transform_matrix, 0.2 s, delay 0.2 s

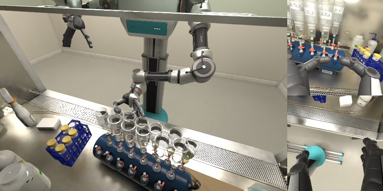R 348 -349 342, 36 8 -93, 27 -96 2, 126, tips 0 -75 145, 23 74 147, 0 74 147, -23 74 147. L 607 57 153, 100 2 0, 2 -100 8, 17, tips 0 19 129, 23 -100 131, 0 -17 131, -23 -101 131. Base. Camera 949 293 592, -72 -27 -63, -35 94 0
right matrix: 0.893 0.269 0.360 0.348 0.257 -0.963 0.084 -0.349 0.369 0.017 -0.929 0.342; gripper: 0.126; thumb: 0.000 -0.075 0.145; index: 0.023 0.074 0.147; middle: 0.000 0.074 0.147; ring: -0.023 0.074 0.147
left matrix: 0.003 0.021 1.000 0.607 0.080 -0.997 0.021 0.057 0.997 0.080 -0.004 0.153; gripper: 0.017; thumb: 0.000 0.019 0.129; index: 0.023 -0.100 0.131; middle: 0.000 -0.017 0.131; ring: -0.023 -0.101 0.131
base: 0.000 0.000 0.000

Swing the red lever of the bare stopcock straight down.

right matrix: 0.893 0.269 0.360 0.348 0.256 -0.963 0.083 -0.349 0.369 0.018 -0.929 0.342
left matrix: -0.008 0.020 1.000 0.576 0.166 -0.986 0.021 0.060 0.986 0.166 0.004 0.168; gripper: 0.018; index: 0.023 -0.102 0.129; ring: -0.023 -0.103 0.129
